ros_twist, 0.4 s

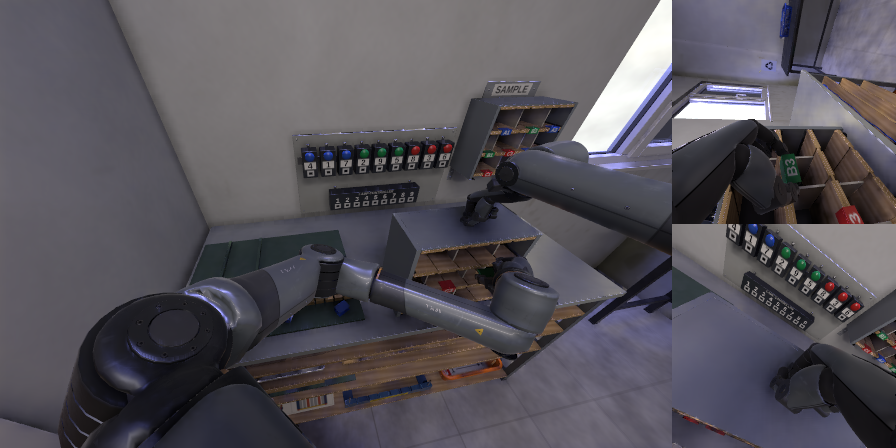R 687 35 280, -14 -7 -99, 76 64 -15, 0, tips 37 65 100, 25 45 63, 6 40 65, -13 37 59. L 635 -38 201, 52 52 -68, -78 61 -14, 16, tips 17 -24 123, 26 -69 124, 6 -45 63, -14 -43 56. Base. Head 37 38. Camera 111 50 644, 64 47 -61, 60 -80 0

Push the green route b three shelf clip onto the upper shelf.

right_twist: {linear: {x: -0.006, y: -0.004, z: 0.000}, angular: {x: 0.00, y: 0.00, z: 0.00}}
right_gripper: {position: 0.000}
right_thumb: {thumb_x: 0.000, thumb_y: 0.000, thumb_z: 0.000}
right_index: {index_x: 0.000, index_y: 0.000, index_z: 0.000}
right_middle: {middle_x: 0.000, middle_y: 0.000, middle_z: 0.000}
right_ring: {ring_x: 0.000, ring_y: 0.000, ring_z: 0.000}
left_twist: {linear: {x: 0.017, y: 0.003, z: -0.007}, angular: {x: -0.01, y: 0.01, z: 0.00}}
left_gripper: {position: 0.001}
left_thumb: {thumb_x: -0.004, thumb_y: -0.002, thumb_z: 0.000}
left_index: {index_x: 0.000, index_y: 0.000, index_z: 0.000}
left_middle: {middle_x: 0.000, middle_y: 0.000, middle_z: 0.000}
left_ring: {ring_x: 0.000, ring_y: 0.000, ring_z: 0.000}
cmd_vel: {linear: {x: 0.000, y: 0.000}, angular: {z: 0.000}}
head: {pan: 0.00, tilt: 0.00}
